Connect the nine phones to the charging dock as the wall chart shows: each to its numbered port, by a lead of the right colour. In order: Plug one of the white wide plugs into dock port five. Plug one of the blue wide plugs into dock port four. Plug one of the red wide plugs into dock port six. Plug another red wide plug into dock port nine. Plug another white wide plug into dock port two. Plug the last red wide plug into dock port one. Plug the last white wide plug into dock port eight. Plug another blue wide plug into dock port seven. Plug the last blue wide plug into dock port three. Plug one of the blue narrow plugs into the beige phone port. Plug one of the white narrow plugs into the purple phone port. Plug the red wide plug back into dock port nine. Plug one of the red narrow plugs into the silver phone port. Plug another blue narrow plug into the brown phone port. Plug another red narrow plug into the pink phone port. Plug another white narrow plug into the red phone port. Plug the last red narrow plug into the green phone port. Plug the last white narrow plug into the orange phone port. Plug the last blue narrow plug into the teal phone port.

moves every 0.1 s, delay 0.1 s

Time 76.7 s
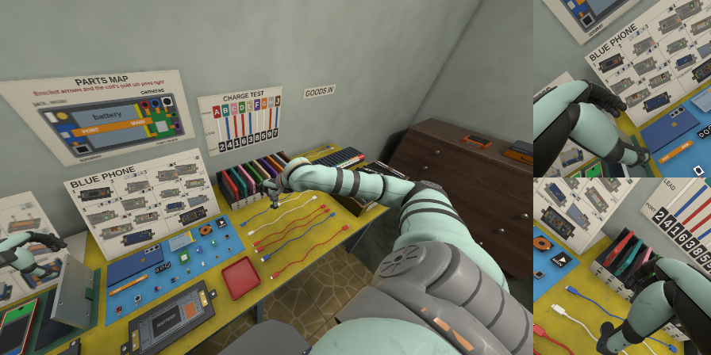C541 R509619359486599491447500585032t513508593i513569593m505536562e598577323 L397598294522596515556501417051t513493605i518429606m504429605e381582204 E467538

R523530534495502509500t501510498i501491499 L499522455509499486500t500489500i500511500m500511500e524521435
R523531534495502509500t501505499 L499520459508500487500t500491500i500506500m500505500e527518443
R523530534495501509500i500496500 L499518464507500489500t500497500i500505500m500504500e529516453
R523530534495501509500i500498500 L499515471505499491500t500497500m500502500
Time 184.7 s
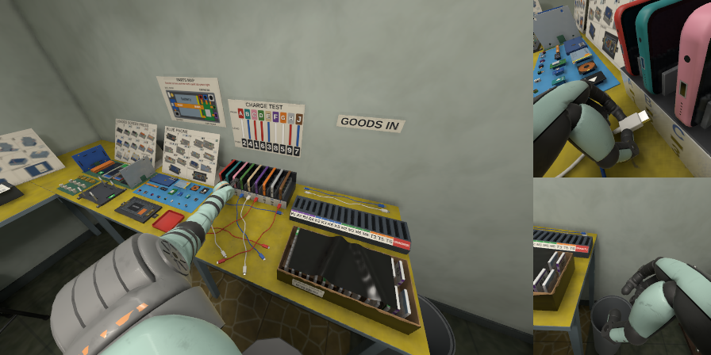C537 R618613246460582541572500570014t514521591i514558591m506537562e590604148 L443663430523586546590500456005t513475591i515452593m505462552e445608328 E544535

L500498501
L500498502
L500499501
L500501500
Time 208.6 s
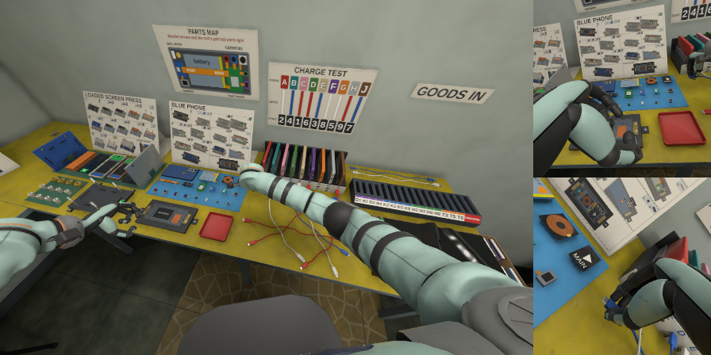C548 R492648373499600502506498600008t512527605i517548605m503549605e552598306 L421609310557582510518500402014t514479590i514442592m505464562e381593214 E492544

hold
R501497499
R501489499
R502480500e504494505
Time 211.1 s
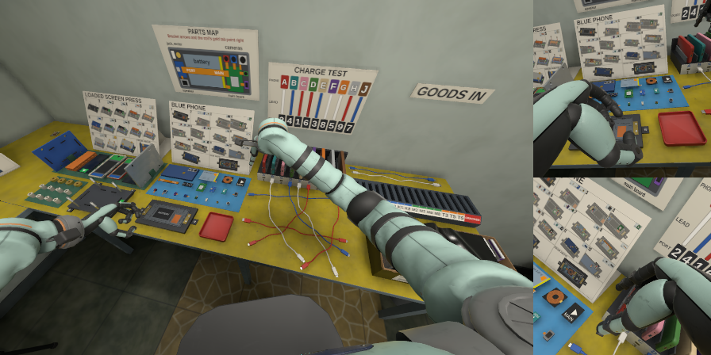C548 R492606374465594505507497600036t511504606i516575608m505532573e566592310 L421610310557582510518500402014t514479590i514442592m505464562e381593213 E492544

hold
Rm500502497
hold
hold
R503510498500500502500t500508501i500495500
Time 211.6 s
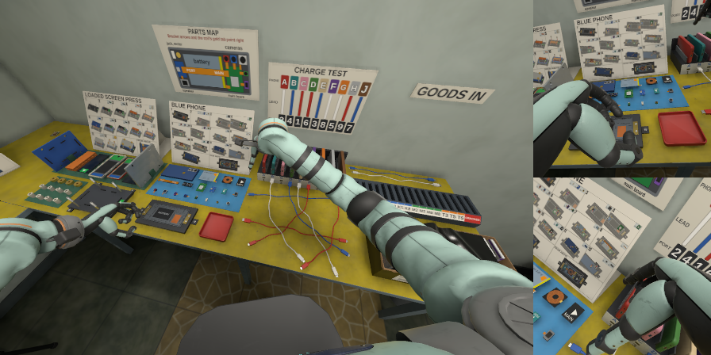C548 R492606374465594505507497600058t513490603i513586605m505536563e566592310 L421610310557582510518500402014t514479590i514442592m505464562e381593213 E492544

R505524498500500504500t500512497i500489493
R507535499500501506500t500515491i500489491
R508543499500501507500t500513487i500493488
R509547498500500507500t500510489i500494489
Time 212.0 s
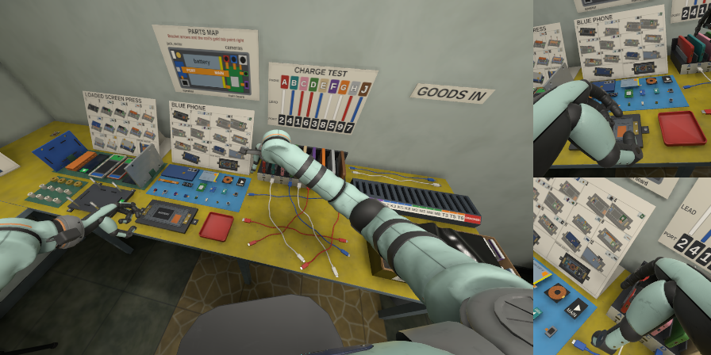C548 R494618374459591505508498600038t513504599i513572599m505536563e570600304 L421610310557582510518500402014t514479590i514442592m505464562e381593213 E492544

R508549497500500508500t500511494i500491494
R508548498500501508500t501511498i501490497e509515484
R508544498500501507500t501511499i501490499
R507538498500500506500t501505499i501497499
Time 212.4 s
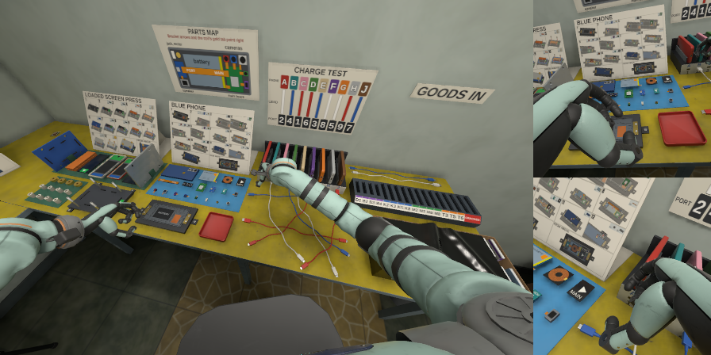C548 R496637373450587505509499600023t513515591i513564592m505536563e573606299 L421609310557582510518500402014t514479590i514442592m505464562e381593213 E492544

R506532498500500505500t501508497i502490496m500500498
R504524498500501504500t500497500i501496500m500501500
R503516499500501503500t500498500i500497501m499500500
R503508499t500499501m500500501
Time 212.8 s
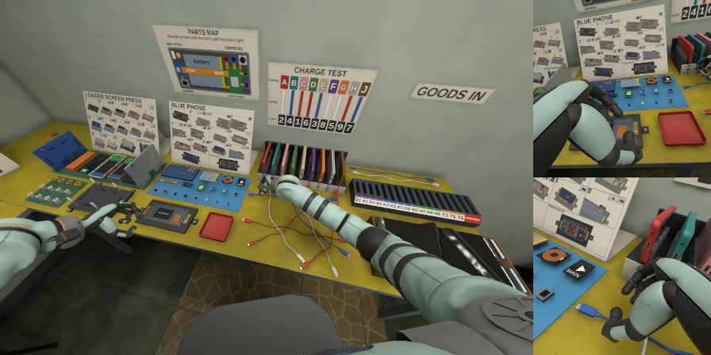C548 R498652373444583505509500600010t514523589i515555589m505537562e573610294 L420610310557582510518500402014t514479590i514442592m505464562e381593213 E492544

Rt500502501
Rt500504499i501495498
Rt501512495i502487494m500500498
Rt500501500i500501500m499500500
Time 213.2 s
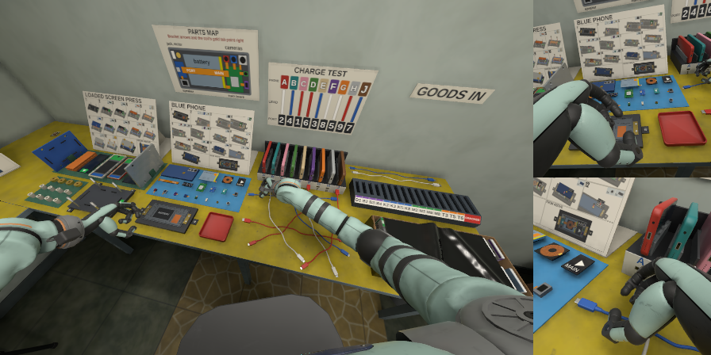C548 R499655373443582505509500600010t514523590i515553590m505537562e573610294 L420610310557582510518500402014t514479590i514442592m505464562e381593213 E492544

Ri499505502m500500501
R495501500500499500500m500500501
R486507501500498501500
R480511502500497501500
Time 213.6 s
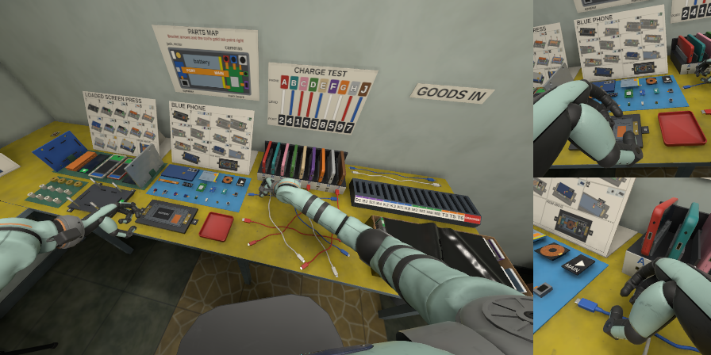C547 R497656373443582505508500600010t514524590i515555591m505536563e570610295 L420610310557582510518500402014t514479590i514442592m505464562e381593214 E492544

R480514501500497500500
R485514500501498500500
R493512500
R498507499500500500500
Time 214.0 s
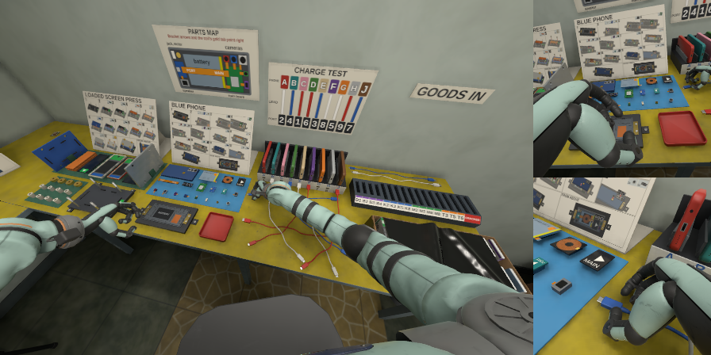C548 R489662374442582503505500600010t514523590i514556591m505537562e563609296 L421610310557582510518500402014t514479590i514442592m505464562e381593213 E492544

hold
R501500499
hold
hold
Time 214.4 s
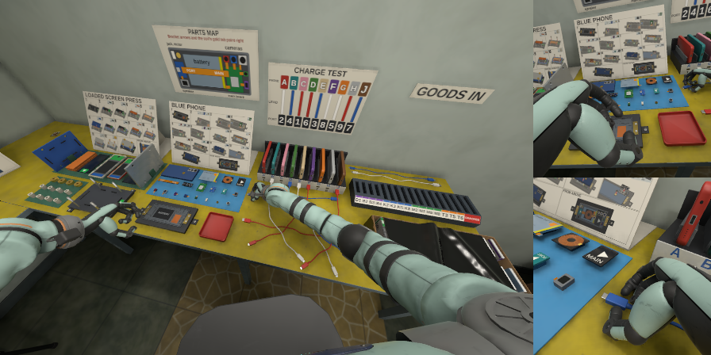C547 R489663374442582503505500600010t514524590i514556591m505537562e562609297 L421610310557582510518500402014t514479590i514442592m505464562e381593214 E492544

Rt500504500i500495500
hold
hold
Ri501495500
Rt500502500
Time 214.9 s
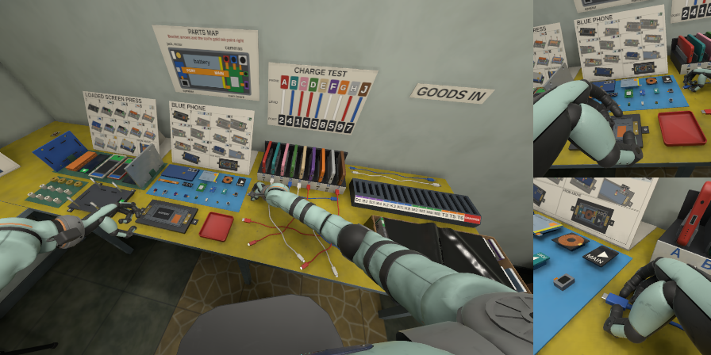C547 R489664374442582503505500600005t515526590i515552591m505536562e562609297 L421610310557582510518500402014t514479590i514442592m505464562e381593214 E492544

Ri501495500
Rt500501499i500498499
Rt500508496i501492495m500500498
Rt502514492i503487491m500500497
